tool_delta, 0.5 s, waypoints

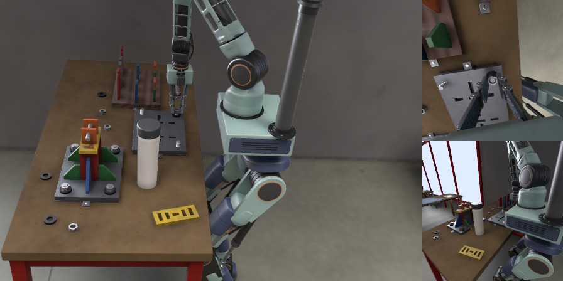R -33 1036 1725, 0 100 0, 98 0 18, 23. Base. Camera 1839, 6 56 82, 99 -10 0

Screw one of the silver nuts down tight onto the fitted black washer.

R497498501500500626491 B500500500
